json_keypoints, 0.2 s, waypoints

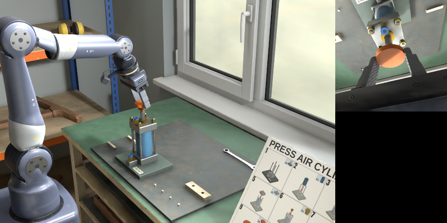R 474 27 255, 33 0 -94, 1 100 0, 50. Base. Camera -233 -1166 826, 52 76 -40, 82 -57 -2
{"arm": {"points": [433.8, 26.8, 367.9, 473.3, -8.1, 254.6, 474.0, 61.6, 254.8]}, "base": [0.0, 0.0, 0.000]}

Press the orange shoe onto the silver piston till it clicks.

{"arm": {"points": [434.1, 27.3, 365.6, 473.7, -2.7, 252.3, 474.3, 57.1, 252.5]}, "base": [0.1, 0.1, 0.000]}
